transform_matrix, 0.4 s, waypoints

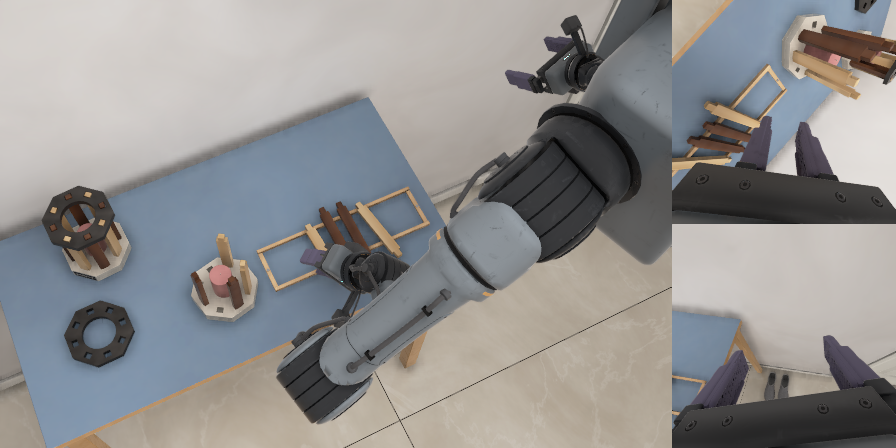R 317 -263 287, 77 -14 -62, -6 -99 15, 94. L 347 282 152, 70 9 -71, 65 33 68, 32. Base. Camera -79 687 1493, 30 -33 -90, -70 -71 2
right matrix: 0.638 -0.064 0.767 0.317 0.074 -0.987 -0.144 -0.263 0.767 0.149 -0.625 0.287; gripper: 0.094
left matrix: -0.295 0.652 0.698 0.347 0.940 0.331 0.089 0.282 -0.173 0.682 -0.710 0.152; gripper: 0.032
base: 0.000 0.000 0.000

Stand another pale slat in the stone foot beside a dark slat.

right matrix: 0.638 -0.064 0.768 0.317 0.074 -0.987 -0.144 -0.263 0.767 0.149 -0.625 0.287
left matrix: -0.483 0.477 0.734 0.330 0.657 0.752 -0.055 0.259 -0.578 0.456 -0.676 0.129
